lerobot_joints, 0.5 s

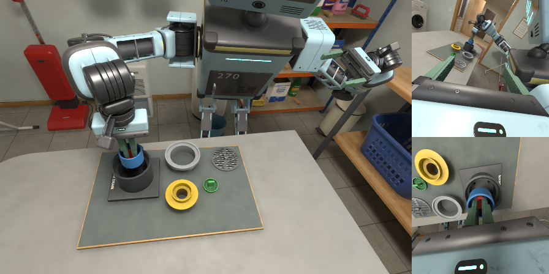R joints 128 55 -81 88 -86 106 24, 547 -366 151, 0 0 -100, 18 -98 0, 9. L joints 24 55 44 141 -44 63 -12, 310 241 279, 27 -96 -7, -93 -28 26, 110. Torso joints 367. Base. Camera 893 -223 590, -67 9 -73, 5 100 8
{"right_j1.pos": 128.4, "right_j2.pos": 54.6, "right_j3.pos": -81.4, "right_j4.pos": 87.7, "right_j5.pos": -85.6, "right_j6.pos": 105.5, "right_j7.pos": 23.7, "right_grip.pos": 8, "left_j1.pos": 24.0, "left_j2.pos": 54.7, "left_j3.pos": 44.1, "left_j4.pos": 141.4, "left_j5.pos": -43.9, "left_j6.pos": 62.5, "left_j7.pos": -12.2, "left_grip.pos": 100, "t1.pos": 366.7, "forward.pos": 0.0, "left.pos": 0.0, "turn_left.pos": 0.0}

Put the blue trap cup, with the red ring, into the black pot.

{"right_j1.pos": 127.7, "right_j2.pos": 55.7, "right_j3.pos": -81.4, "right_j4.pos": 88.2, "right_j5.pos": -86.1, "right_j6.pos": 105.1, "right_j7.pos": 22.9, "right_grip.pos": 0, "left_j1.pos": 24.0, "left_j2.pos": 54.7, "left_j3.pos": 44.1, "left_j4.pos": 141.4, "left_j5.pos": -43.9, "left_j6.pos": 62.5, "left_j7.pos": -12.2, "left_grip.pos": 100, "t1.pos": 366.7, "forward.pos": 0.0, "left.pos": -0.2, "turn_left.pos": 0.0}
